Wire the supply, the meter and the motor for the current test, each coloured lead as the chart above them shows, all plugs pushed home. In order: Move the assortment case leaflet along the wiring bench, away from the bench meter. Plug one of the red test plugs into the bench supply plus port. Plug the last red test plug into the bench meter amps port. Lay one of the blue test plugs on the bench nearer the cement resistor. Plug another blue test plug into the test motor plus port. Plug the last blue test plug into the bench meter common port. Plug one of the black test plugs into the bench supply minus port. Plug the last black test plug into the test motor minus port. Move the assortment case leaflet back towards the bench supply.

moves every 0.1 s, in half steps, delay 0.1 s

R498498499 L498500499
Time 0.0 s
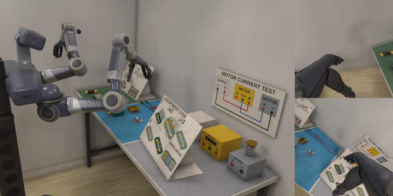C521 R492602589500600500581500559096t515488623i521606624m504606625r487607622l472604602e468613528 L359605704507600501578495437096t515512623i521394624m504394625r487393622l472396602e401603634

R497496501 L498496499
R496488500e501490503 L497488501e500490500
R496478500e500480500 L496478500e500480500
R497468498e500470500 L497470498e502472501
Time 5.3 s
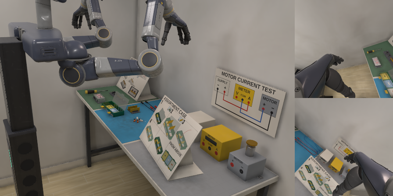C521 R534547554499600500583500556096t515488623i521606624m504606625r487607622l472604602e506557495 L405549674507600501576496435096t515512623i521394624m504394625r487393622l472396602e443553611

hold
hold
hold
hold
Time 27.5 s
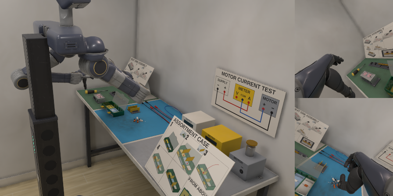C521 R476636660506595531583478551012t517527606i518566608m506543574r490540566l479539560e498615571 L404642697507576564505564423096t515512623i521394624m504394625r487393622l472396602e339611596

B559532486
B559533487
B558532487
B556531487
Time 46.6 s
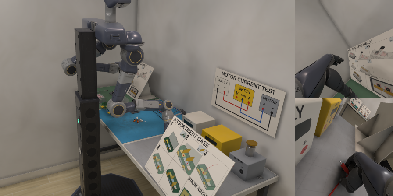C521 R547701582500600500529500404000t518538604i520548605m506544571r490540564l479539557e465643581 L455642755513576563498564423096t515512623i521394624m504394625r487393622l472396602e380611661

Rt502519489i504484488m500500497r500500497l501501498
Rt502520488i504483487m500500497r500500497l501501498
Rt502521486i504482485m500500497r500500497l500500498
Rt503521486m500500497r500500497l500500498
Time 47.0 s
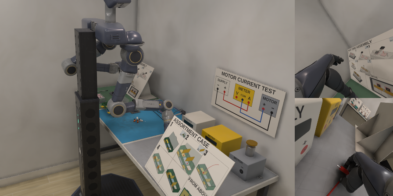C521 R547701582500600500529500404000t518538606i520548607m506544568r490540560l479540554e465643581 L454642755513576563498564423096t515512623i521394624m504394625r487393622l472396602e380611661

Rt503521486i505481484m500500497l500500498
Rm500500497r500501498l500501498
Rt503522485m500500497
Rm500501498r499501498l500501499
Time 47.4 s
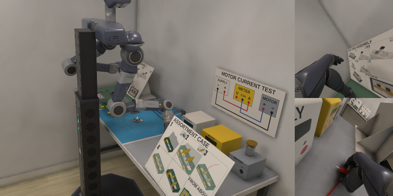C521 R547701582500600500529500404000t518539606i520548607m507544564r491541558l479540552e465643581 L454642755513576563498564423096t515512623i521394624m504394625r487393622l472396602e380611661

Rr499501499l500501499
hold
Rr500502499
hold
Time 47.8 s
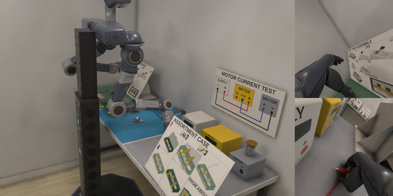C521 R547701582500600500529500404000t518539606i520548607m507545563r490543556l478541551e465643581 L454642755513576563498564423096t515512623i521394624m504394625r487393622l472396602e380611661

hold
hold
hold
hold
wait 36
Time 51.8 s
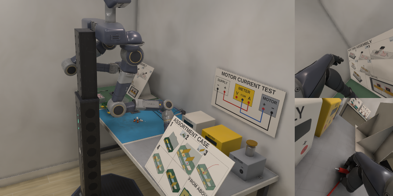C521 R547701582500600500529500404000t518539606i520548607m507545563r490543556l478541551e465643581 L454642755513576563498564423096t515512623i521394624m504394625r487393622l472396602e380611661

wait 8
Rt502520486i504483485
Rt501509493i502495493m500498503r500500503l501499502
Rt500496500i499511500m500499508r500497505l501498505
Rt499489501i497518501m500499509r500497509l501498508
Ri498516502m500500508
R500498500t499490501m500499504
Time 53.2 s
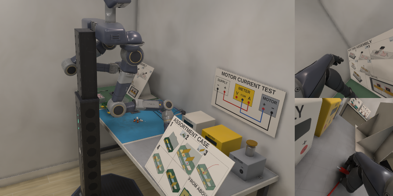C521 R547701582500600500529500404004t518533606i518561607m507544571r490540563l479539557e465643581 L455642755513576563498564423096t515512623i521394624m504394625r487393622l472396602e380611661

Rt500493501i500504501m500500502l500500501
Rt500495500i500501500r500500501
hold
Rt500498500
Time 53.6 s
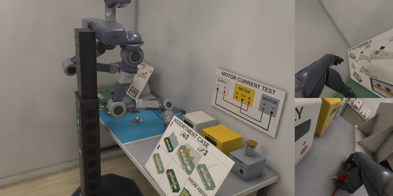C521 R547701582500600500529500404015t517525606i518567608m507543574r490540566l479539559e465643581 L454642755513576563498564423096t515512623i521394624m504394625r487393622l472396602e380611661

hold
Rt500500501
hold
Rt500501500
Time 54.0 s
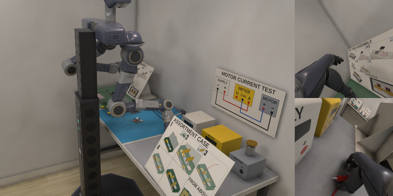C521 R547701582500600500529500404015t517525607i518567608m507543574r490540566l479539559e465643581 L454642755513576563498564423096t515512623i521394624m504394625r487393622l472396602e380611661

Rt500501500
hold
Rt501501500
Rt501502500
hold
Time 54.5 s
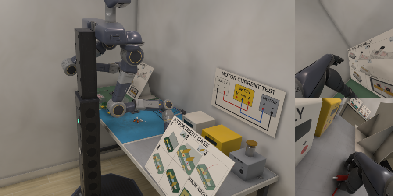C521 R547701582500600500529500404014t517526607i518567608m507543574r490540566l479539559e465643581 L454642755513576563498564423096t515512623i521394624m504394625r487393622l472396602e380611661

Rt500502500
hold
hold
hold
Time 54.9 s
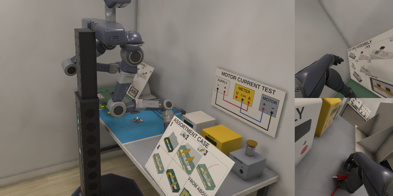C521 R547701582500600500529500404013t517527607i518567608m507543574r490540566l479539559e465643581 L454642755513576563498564423096t515512623i521394624m504394625r487393622l472396602e380611661

Rt500501499
hold
Rt499496500i499504500
R502498499t498488503i498513502
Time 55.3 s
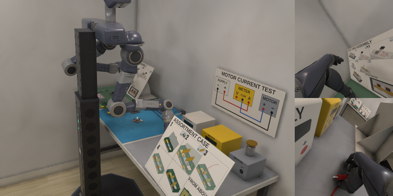C521 R547701582500600500529500404013t517527606i517568608m507543574r490540566l479539559e465643581 L454642755513576563498564423096t515512623i521394624m504394625r487393622l472396602e380611661

R503498501t496480509i498517509
R506498504t496479509i498514509
R507502506t497482506i499511507
R507510506t498485503i500510504
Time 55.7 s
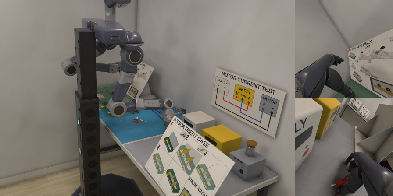C521 R548698582501600499529499404038t512509614i515582616m507543574r490540566l479539559e466643582 L454642755513577563498564423096t515512623i521394624m504394625r487393622l472396602e380611661

R507512506i500508503
R509510507t501493501
R511510506t502497501
R511508506t505501500
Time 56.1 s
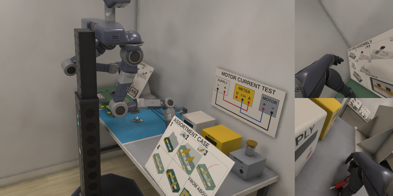C521 R550698583501600499529499404050t510500616i514588618m507543574r490540566l479539559e468644583 L454642755513576563498564423096t515512623i521394624m504394625r487393622l472396602e380611661

R509502505t506504500i501502500
R508496503t506506500i502500500
R505486502t502506500i501498500
R503468501t500505500i501496499
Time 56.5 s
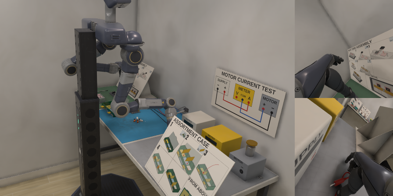C521 R552697584500600499529499404045t516506616i515589618m507543574r490540566l479539559e469644583 L455642755513576563498564423096t515512623i521394624m504394625r487393622l472396602e380611661

R500456500i500496499
R500454500i500497499
R500456500
R500472500
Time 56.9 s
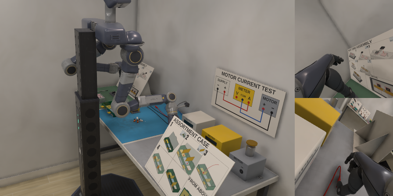C521 R552687585501600500529500404040t516509616i515585617m507543574r490540566l479539559e470644584 L454642755513576563498564423096t515512623i521394624m504394625r487393622l472396602e380611661

hold
hold
hold
R493490503500486500500t501509491i501492491
R488482507500470500500t501512491i501488491
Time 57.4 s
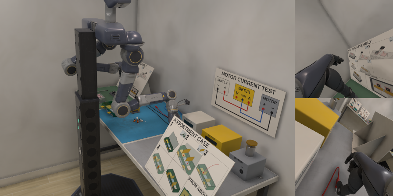C521 R552685585500600500531500405039t516509615i515584616m507543574r490540566l479539559e469644583 L455642755513576563498564423096t515512623i521394624m504394625r487393622l472396602e380611661

R490488507500452500500t501511492i501489493
R491496504500438500500t501508497i501491498
R491500504500434500500t501503499
R493500503502432499500t500501500i500496500
